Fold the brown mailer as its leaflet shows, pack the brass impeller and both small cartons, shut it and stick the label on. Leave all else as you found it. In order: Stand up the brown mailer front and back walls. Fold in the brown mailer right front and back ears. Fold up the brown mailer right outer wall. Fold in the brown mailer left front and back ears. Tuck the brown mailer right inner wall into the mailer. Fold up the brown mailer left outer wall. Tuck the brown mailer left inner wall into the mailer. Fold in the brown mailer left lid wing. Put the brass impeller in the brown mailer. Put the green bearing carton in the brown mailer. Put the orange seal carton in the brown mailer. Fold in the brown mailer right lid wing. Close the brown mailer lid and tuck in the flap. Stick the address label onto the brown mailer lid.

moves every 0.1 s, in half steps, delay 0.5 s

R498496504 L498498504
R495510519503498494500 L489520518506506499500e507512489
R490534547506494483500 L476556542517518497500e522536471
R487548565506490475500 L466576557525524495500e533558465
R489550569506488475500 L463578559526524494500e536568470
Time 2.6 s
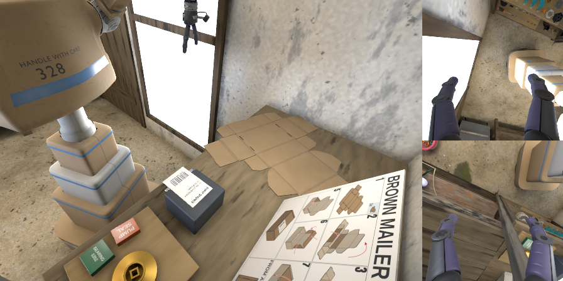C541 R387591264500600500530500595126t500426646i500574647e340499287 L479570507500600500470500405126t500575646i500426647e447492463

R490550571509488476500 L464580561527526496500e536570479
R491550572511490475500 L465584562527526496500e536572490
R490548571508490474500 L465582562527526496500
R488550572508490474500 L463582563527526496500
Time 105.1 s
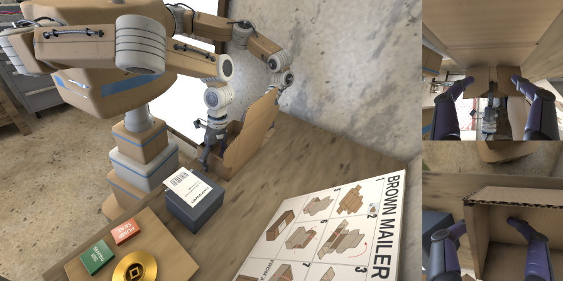C541 R509623364501599485564511576056t500461645i500534646e466530352 L548617408453567443577500436069t500544646i500458646e534548479

L477500476
Ri500516503 L469500467
Ri500517503 L466500462
L461500458
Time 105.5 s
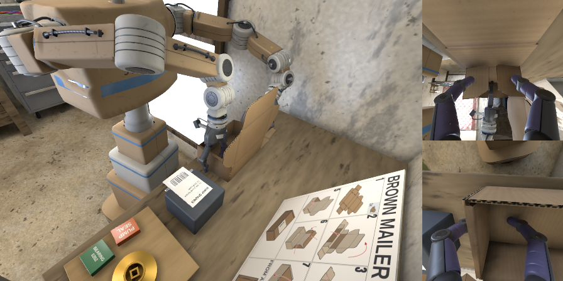C541 R509623364501599485564511576057t500461645i500535646e466530352 L548617407453567443577500436069t500544646i500458646e534548479

Ri500518502 L460500456
L460500456i500499500
Ri500519502 L460502456
Ri500519502 L470500469i500497500
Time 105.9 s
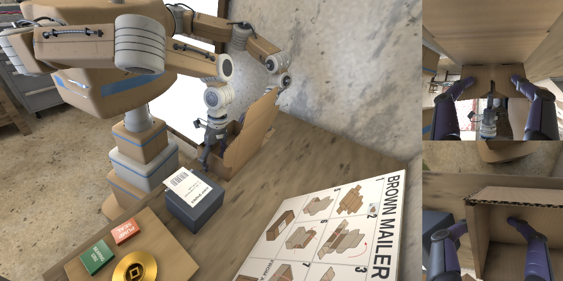C541 R509623364501599485564511576057t500461645i500535646e466530352 L543617401453567443577500436069t500543646i500457646e534549477

Ri500519502 Lt500501500
Ri500520502 L510496517500500500500i500496500
L543492554t500502500
Ri500520502 L564488578i500495501
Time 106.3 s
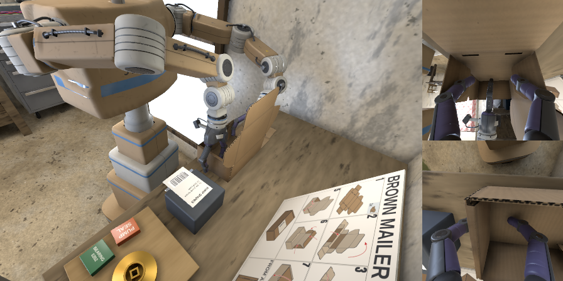C541 R509623363501599485564511576058t500461645i500536646e466530352 L535618391453567443577500436067t500543646i500459646e533551474

Ri500520502 L566486582i500496500
L550488561t500500499i500499500
Ri500521502 L520494526t500499500i500502500
hold
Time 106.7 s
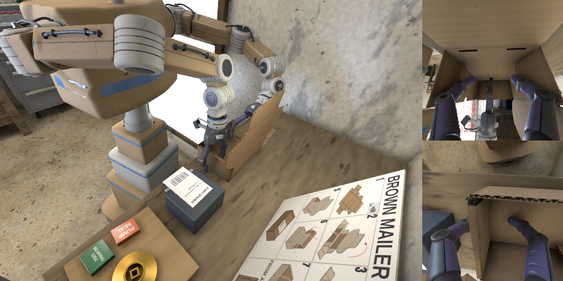C541 R509623363501599485564511576059t500461645i500537646e466530352 L539617396453567443577500436069t500543646i500458647e534550476

Li500502500
Ri500522502
hold
L498496501t500503500i500498500
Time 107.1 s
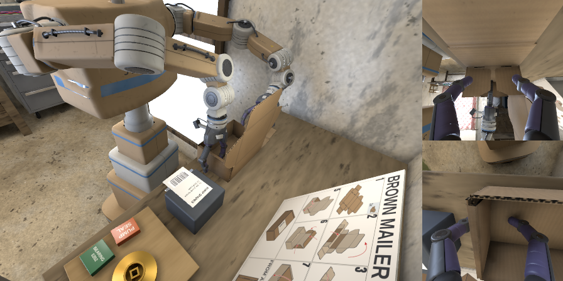C541 R509623363500599485564512576059t500461645i500537646e466530352 L549616409453567443577500436073t500544646i500455647e535548479

Ri500523501 L508496514506500494500t500515500i500486500
L522494529514500487500t500527500i500474500
L529494538517500485500t500526500i500473500
Ri500523501 L532496539519500484500t500517499i500481499
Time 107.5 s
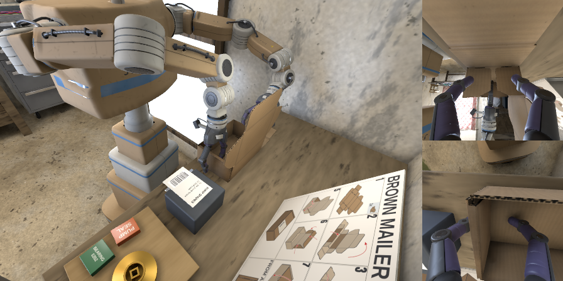C541 R509623363500599485564512576059t500461645i500537646e466530352 L549616408453567443577500436070t500544646i500457647e535548479

Ri500524501 L534504543522500482500
L536518546524500481500t500502500
L527516535517500485500
L510506513508500493500
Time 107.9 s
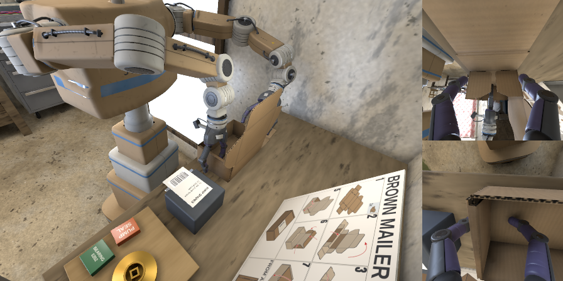C541 R509623363500599485564512576059t500461645i500537646e466530352 L554615414458575448577500436117t500568647i500434648e535543480

Ri500524501
hold
hold
Ri500525501 L501508502503502498500
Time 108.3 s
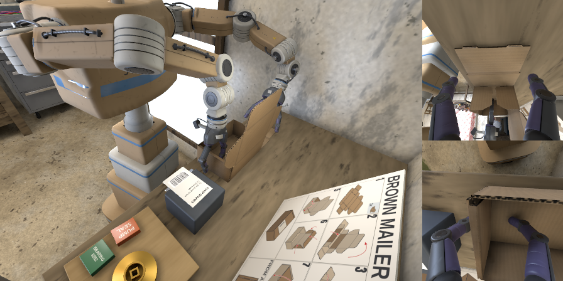C541 R509623363500599485564512576059t500461645i500537646e466530352 L562619424467586460577500437126t500575646i500426647e535540478

L506524503508502493500
L505528501508502493500
L500522500
L497512499
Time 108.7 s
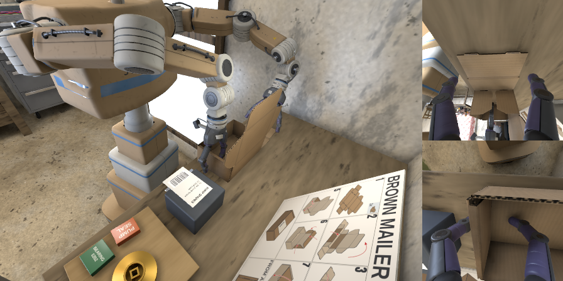C541 R509623363500599485564512576059t500461645i500537646e466530352 L562619424468587461577500437126t500575646i500426647e534540478

hold
hold
Lt500498500i500503500
Lt500488500i500512500
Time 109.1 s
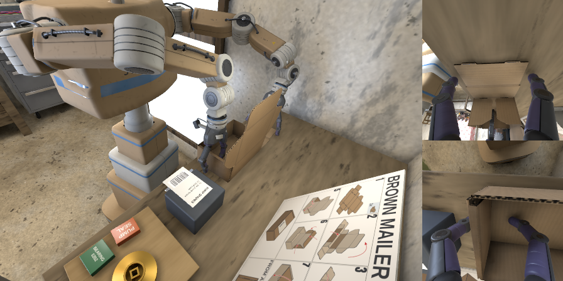C541 R509623363500599485564512576059t500461645i500537646e466530352 L563625424470589466576501435126t500575646i500426647e533543474

Li500512500
Lt500487500i500513500
Lt500489501i500499501
Lt500489501
Ri500525501
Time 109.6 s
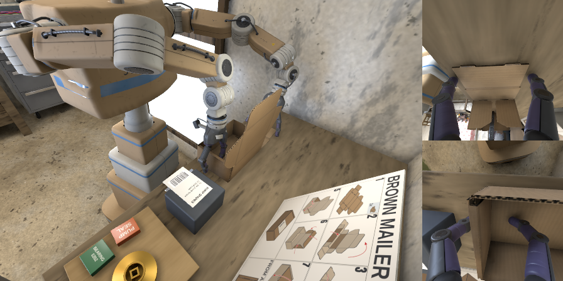C541 R509623363500599485564512576059t500461645i500538646e466530352 L564625424471589465576500435126t500574646i500426646e534543474

Lt500491500
Lt500491500
Lt500499501i500503501
Lt500498502i500511503
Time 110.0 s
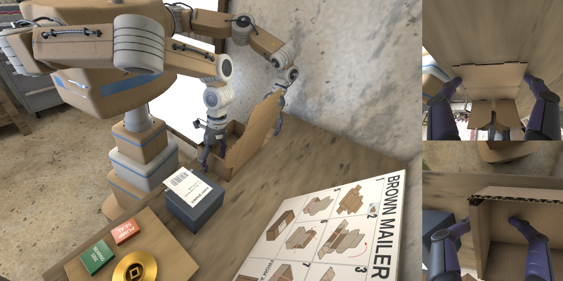C541 R509623363501599485564511576059t500461645i500538646e466530352 L564625424471589465576499435115t500564645i500433646e534543474

hold
hold
hold
Ri500526501 L495492499503500498500t500497501i500509502
L494480497507500496500t500496501i500511502
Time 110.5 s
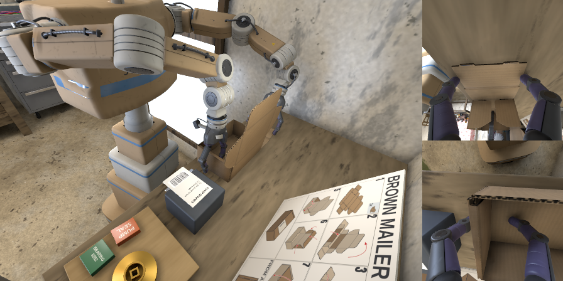C541 R509623363501599485564511576060t500461645i500538646e466530352 L564625424471589465576499435113t500560645i500430647e534543474

Ri500526500 L494470497509500495500t500495501i500510502
L493466495509500495500t500495500i500508501
L488460491509500492500t500505499i500493498
L489472493508500493500t500496499i500502497
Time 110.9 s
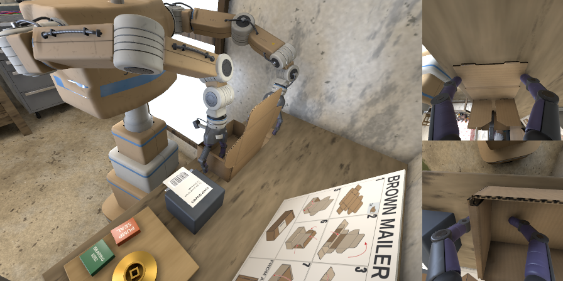C541 R509623363500599485564512576060t500461645i500538646e466530352 L564624424472590466576499435108t500559647i500435648e534542475

Lt500500499i500503497
Lt500496499
R498498501500500500500 L498498501t500497499
Li500503500
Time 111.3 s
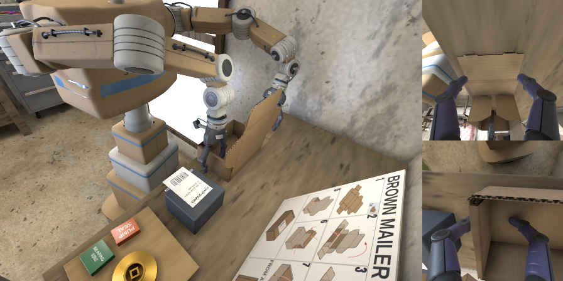C541 R509623363500599485564512576060t500461645i500538646e466530351 L562617423476593472576500436094t500555647i500444650e533535475

Ri500509500
Ri500500501 Lt500501500i500504500
Ri500496501 Lt500495501i500513500
Ri500493500 Lt500488500i500521499
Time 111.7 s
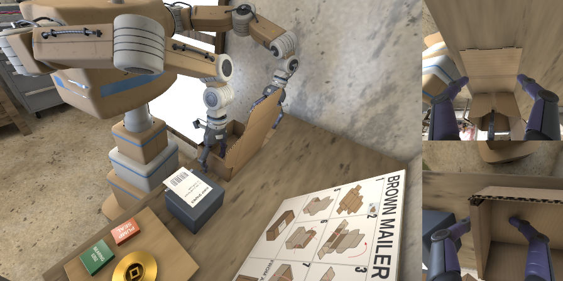C541 R509622363501599486564510576072t500461645i500550648e466529350 L562616423477594473576500436089t500553646i500447647e533534474

Ri500490500 Lt500499500i500498500
R493512500496500505500i500487500 L493490500502500496500t500504500
R490520499492500507500i500485500 L489482497506500494500
R488522495i500484500 L484468488509500492500
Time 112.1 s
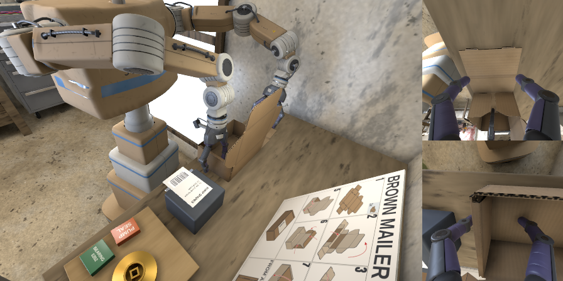C541 R509622363501599485564510576077t500461645i500555648e466529350 L562616423477594473576500436082t500551646i500452647e533534475

Ri500482501 L479456480515500489500
Ri500480501 L475452473517500485500
Ri500478501 L471454470517500485500
Ri500476501 L468458470515500486500
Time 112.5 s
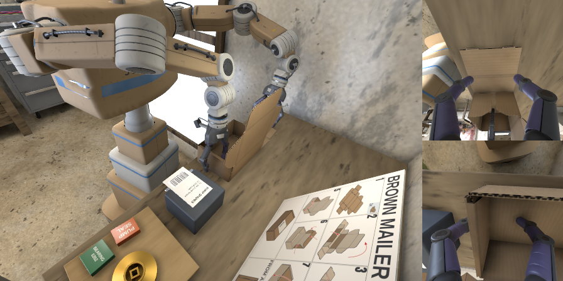C541 R510622364501599484564511576073t500461645i500551646e466530352 L562614423479594475576499435081t500550646i500452647e533532475

Ri500474501 L467462468515500486500
Ri500472500 L477474476511500491500
Ri500471500
Ri500483500 L496498500
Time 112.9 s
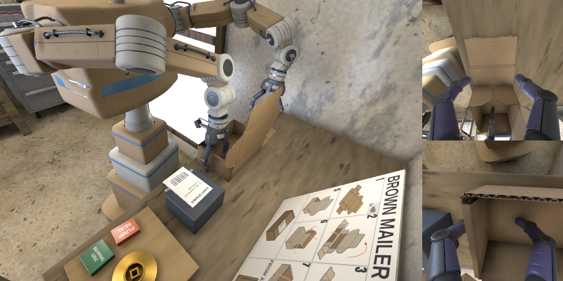C541 R510623364502599485564510576072t500461646i500550645e466530351 L558605418488598485577499436083t500550646i500450647e529524469

Rt500502501i500489501
Ri500496502
Ri500502503
Ri500506504 Lt500505500i500495500
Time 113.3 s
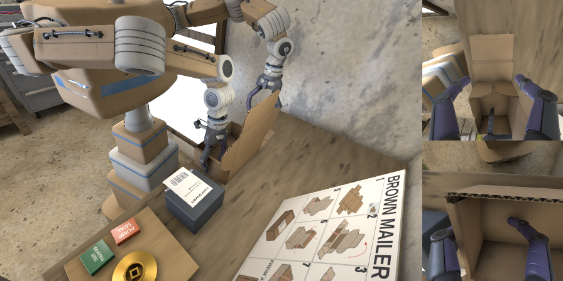C541 R510623364501599485564511576053t500460646i500530645e466530352 L554600413495600493577499436083t500550646i500450647e525520462

Rt500502500i500509504 Lt500517500i500483500
Ri500512505 Lt500525499i500474499
Ri500515505 Lt500518499
Ri500518505 Lt500509499
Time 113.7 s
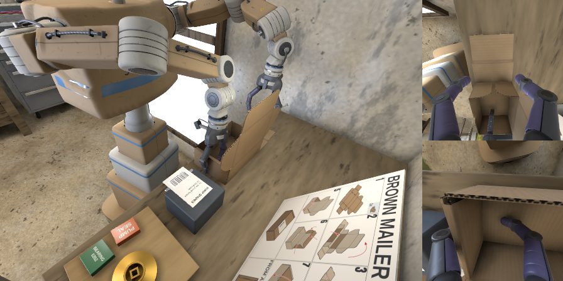C541 R510624364500599483564513576045t500461647i500522644e467531353 L554600413495600493577500436083t500550646i500450647e525520462

R492512498t500501499i500521504 Lt500505499i500497499
Ri500524504 Lt500503499
Rt500499500i500526504 Lt500501500
Rt500499500i500528504 Lt500499500
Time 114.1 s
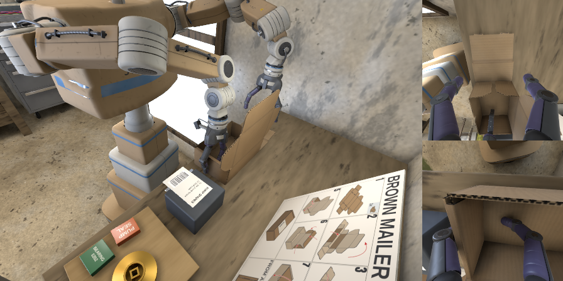C541 R509624363499599483564513576045t500462647i500523644e467530353 L554600413495600493577500436126t500573646i500427646e525520462

Ri500531503
Ri500533503
Ri500535502
Ri500537502
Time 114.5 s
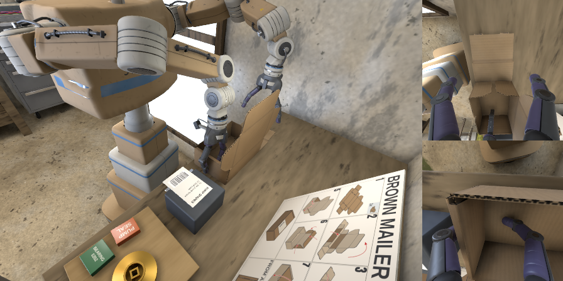C541 R509623363499599483564514575046t500462646i500525644e467530353 L554600413495600493577500436126t500577645i500424646e525520462

Ri500539501
Ri500540501
Ri500541500 L499500503
Ri500541500
Ri500542499
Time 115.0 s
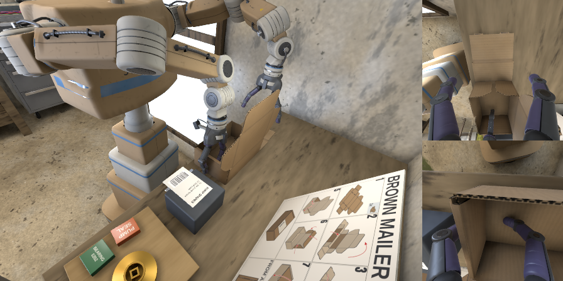C541 R509623363499598483564514575049t500462646i500528645e467530353 L553600413495600493577500436126t500576645i500424645e525520462

Ri500543499 L499498503
Ri500544498
Ri500544498
L506510510496500505500
Ri500542497 L520532526485500514500
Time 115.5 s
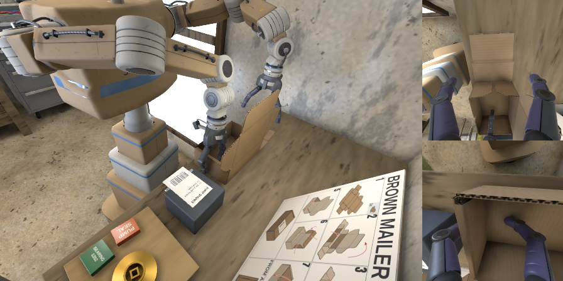C541 R508623362499598483564514575051t500462646i500530645e466530353 L554600413495600493577500436126t500576645i500424645e525520462

Ri500541497 L528546537477500520500
L531550542474500522500
L530550540473500521500
Ri500537498 L529552538474498522500
Ri500533498 L524538530480498517500
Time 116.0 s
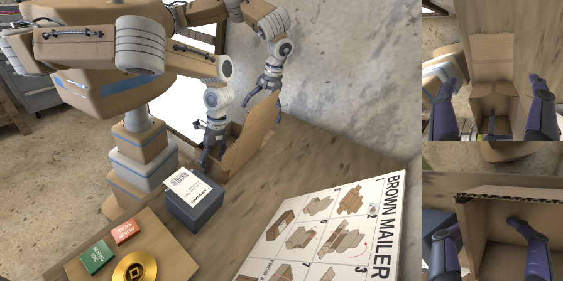C541 R508623362499599483564514576056t500462646i500534645e466530352 L555602414492599490576500436126t500576645i500424645e528523466

Ri500531499 L511516515490500506500
Ri500530499
Ri500528500
Ri500527500
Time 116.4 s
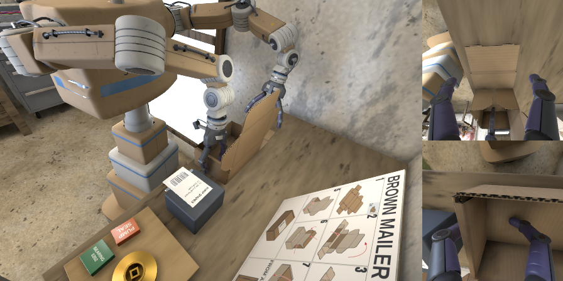C541 R509623362500599483564513576063t500462646i500541644e466530352 L561613422476593472577500436126t500576645i500424645e534535475

Ri500526501
Ri500525501 L497502499t500498501i500501500
Ri500524502 L497520495500502500500t500494503i500507503
Ri500523502 L495538491t500498501i500500501
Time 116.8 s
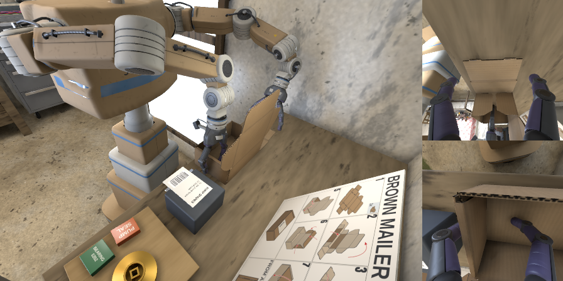C541 R509623362500599484564513576063t500462646i500541644e466530352 L564617425471589465577500436126t500576645i500424645e534537477

Ri500522502 L494536494500502500500i500500501
Ri500522502 L497524499t500502499
Ri500522502 L498512501
Ri500521502 Li500501500
Ri500521502
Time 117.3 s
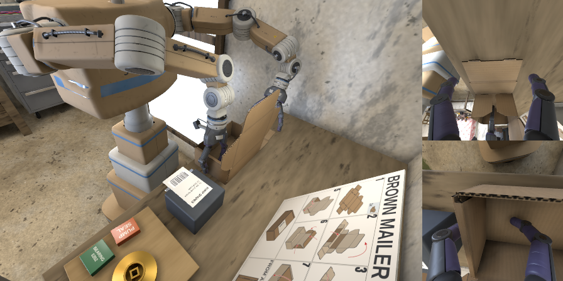C541 R509623363500599484564512576061t500462646i500540645e466530352 L564621424471589466576500435126t500573647i500427647e534541474

Ri500520502
Lt500496500i500507500
Lt500489500i500513501
Lt500488500i500512501
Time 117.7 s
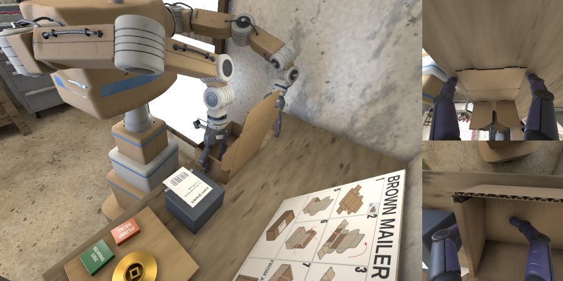C541 R509623363500599484564512576061t500462646i500539646e466530352 L563625424471589465576499434126t500574646i500425647e533543473

Ri500520503 Lt500487500i500515501
Ri500519503 Lt500488501i500515501
Lt500489501i500503501
Lt500490501
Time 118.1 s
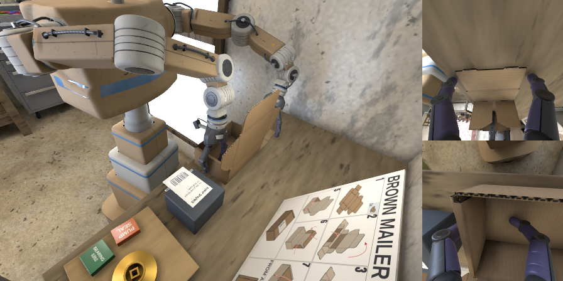C541 R509623363500599484564512576060t500462646i500539646e466530352 L564625423471589465576499435126t500573645i500427645e533543473

Lt500490501
hold
Lt500491501
Lt500491501
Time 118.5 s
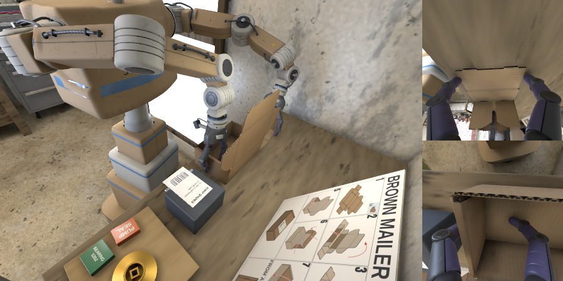C541 R509623363501599484564512576060t500462646i500538647e466530352 L564625423471589465576499435113t500564645i500435645e533543473

Lt500492501i500503501
Lt500498502i500511503
Lt500492502i500520503
Ri500520501 Lt500487502i500526503
Li500525503
Ri500520501 Lt500487501i500522502
hold
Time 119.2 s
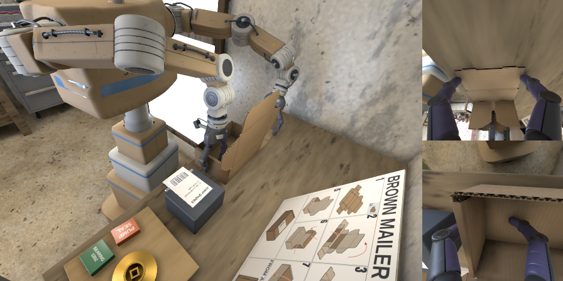C541 R509623363501599484564512576059t500462646i500538647e466530352 L564625423471589465576499435109t500559645i500433646e533543473

hold
hold
L497506499
hold
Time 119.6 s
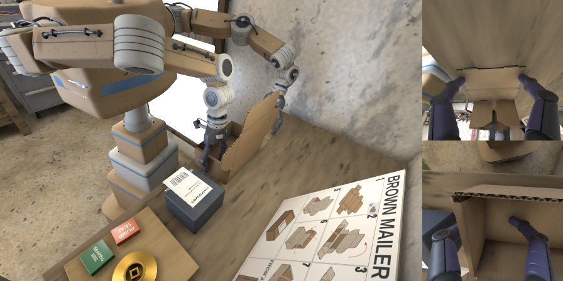C541 R509623363501599484564512576060t500462646i500538646e466530352 L563624424471589465576500435098t500556647i500441647e533543473

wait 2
L496504500
L496508500
L497510499
L497514499
hold
L496504500503500498500
L495492499506500494500
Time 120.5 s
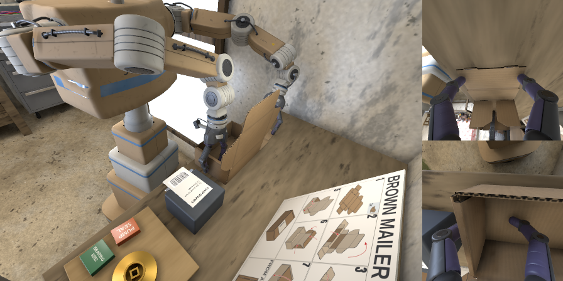C541 R509623363501599484564512576060t500462646i500538646e466530352 L563624424470589466576500435098t500555647i500441647e533543473

L494478497506500494500
L493466495506500494500
L489458490509500492500
L485452486513500490500
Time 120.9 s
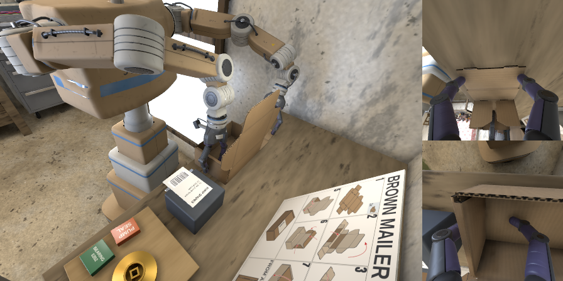C541 R509623363501599484564512576060t500462646i500539646e466530352 L564624424471589466576500434098t500555647i500440647e533543473

L479448480514500487500
L476444475515500486500
L471444470515500486500
L468450465517500485500
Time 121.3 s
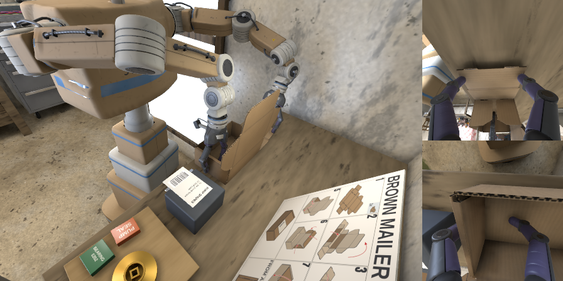C541 R509623363500599484564512576059t500462646i500538646e466530352 L563619423476593472576500434098t500555647i500441647e533536473

L464456463517500485500
L464460463515500486500
L477476476
Ri500520502 L490490492502500496500t500490499i500514498
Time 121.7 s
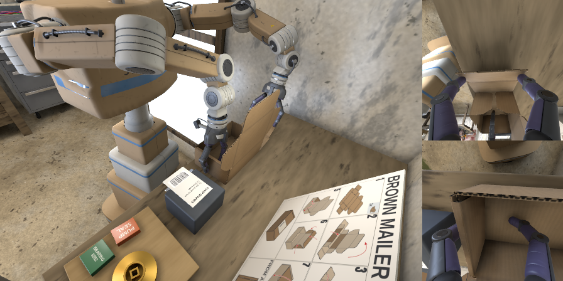C541 R509623363500599484564512576060t500462646i500538646e466530352 L560609420484597481576500435097t500555647i500441647e530526469

Lt500505499i500491498
Lt500507499
hold
R498498501500500500500
